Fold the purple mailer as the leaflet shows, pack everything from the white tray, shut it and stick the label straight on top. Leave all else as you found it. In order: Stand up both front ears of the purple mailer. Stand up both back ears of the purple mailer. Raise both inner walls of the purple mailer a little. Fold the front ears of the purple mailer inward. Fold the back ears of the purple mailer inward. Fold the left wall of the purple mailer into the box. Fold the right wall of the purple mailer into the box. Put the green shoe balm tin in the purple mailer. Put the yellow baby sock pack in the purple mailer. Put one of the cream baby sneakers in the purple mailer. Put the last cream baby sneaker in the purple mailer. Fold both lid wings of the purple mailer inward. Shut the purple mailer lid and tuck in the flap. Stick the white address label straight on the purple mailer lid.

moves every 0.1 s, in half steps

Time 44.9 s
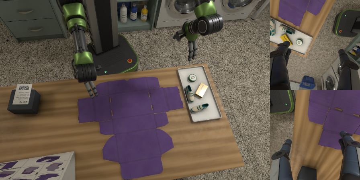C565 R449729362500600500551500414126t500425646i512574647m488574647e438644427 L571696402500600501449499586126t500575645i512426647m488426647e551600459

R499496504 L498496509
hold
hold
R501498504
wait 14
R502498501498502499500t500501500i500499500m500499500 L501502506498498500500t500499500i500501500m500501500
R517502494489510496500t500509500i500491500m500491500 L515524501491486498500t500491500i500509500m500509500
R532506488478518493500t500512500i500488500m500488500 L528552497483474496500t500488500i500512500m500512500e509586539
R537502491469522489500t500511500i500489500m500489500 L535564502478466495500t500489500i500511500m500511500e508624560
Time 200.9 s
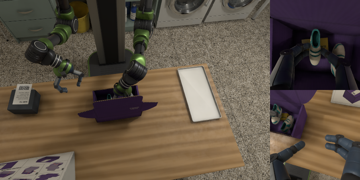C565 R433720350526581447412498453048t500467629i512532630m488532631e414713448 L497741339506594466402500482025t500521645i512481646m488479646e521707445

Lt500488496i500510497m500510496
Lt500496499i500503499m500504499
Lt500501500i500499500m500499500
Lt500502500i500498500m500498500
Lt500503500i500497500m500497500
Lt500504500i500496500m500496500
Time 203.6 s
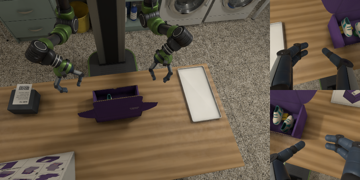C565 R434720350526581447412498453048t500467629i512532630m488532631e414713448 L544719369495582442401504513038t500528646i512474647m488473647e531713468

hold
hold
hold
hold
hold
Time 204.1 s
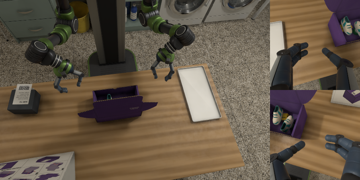C565 R434720350526581447412498453048t500467629i512532630m488532631e414713448 L545719371493580441401502514038t500528646i512474647m488473647e531713470

R499492502e500494500 L500492502e501494496
R499480502e500482498 L500480502e501482496
R499464502e500466498 L500464500500502500500e501466498
R500448502e500452498 L499448502e503452495
R500434502e499444494 L499436502e503444493
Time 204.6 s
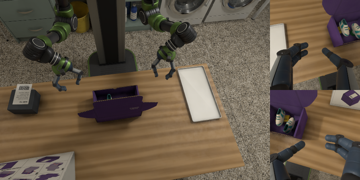C565 R433715350526581447412498453048t500467629i512532630m488532631e414709448 L545715371493580441401502515038t500528646i512474647m488473647e531709470

R500432502e499442494 L499432502e503442495
R500432502e499442494 L500434502e503442495
R500438502e500442498 L500438502e501442498
R500440502e500442498 L500440502e500442500
R499442502e500442500 L500442502e500442500
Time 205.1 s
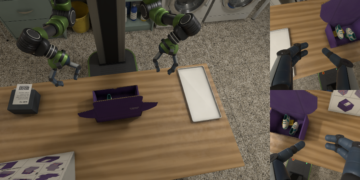C565 R434701350526581447412498453048t500467629i512532630m488532631e414697447 L545701371493580441401502515038t500528646i512474647m488473647e531697469

R499444502e500442500 L500444502e500442500
R499442502e500442500 L499442502e500442500
R500442502e500442500 L499442502e500442500
R500442502e500442500 L499440502e500442500
R500442502e500442500 L500442502e500442500
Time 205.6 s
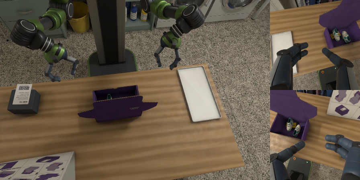C565 R434690350526581447412498453048t500467629i512532630m488532631e414685448 L545689371493580441401502515038t500528646i512474647m488473647e531686469

R499446502e500442502 L500444502e500442500
R499454502e501444506 L500454502e497444505
R499468502e501458504 L500468502e497458505
hold
R500492502
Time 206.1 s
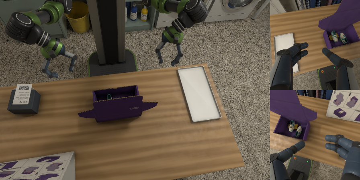C565 R433683350526581447412498453048t500467629i512532630m488532631e414676448 L545682371493580441401502515038t500528646i512474647m488473647e531676470

L499496502
R500496502
hold
hold
R506522464497486497500 L500520463497514503500t500505500i500494500m500495500
